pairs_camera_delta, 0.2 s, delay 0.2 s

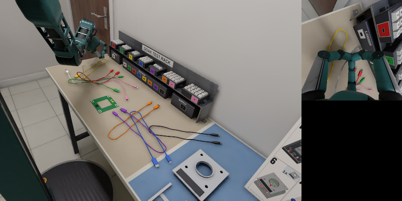R -299 -285 1144, 37 41 83, 91 2 -42, 0, tips 0 -9 137, 6 3 136, -8 5 137. Base. Camera 554, 9 -79 -60

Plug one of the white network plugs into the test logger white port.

position x=+9 y=+5 z=+52 rotation rx=+3.1 ry=+5.9 rz=-0.4 thumb thumb_x=+0 thumb_y=+9 thumb_z=-6 index index_x=-9 index_y=-5 index_z=-7 middle middle_x=+11 middle_y=-7 middle_z=-9 | base forward=+0 left=+0 turn_left=+0.0
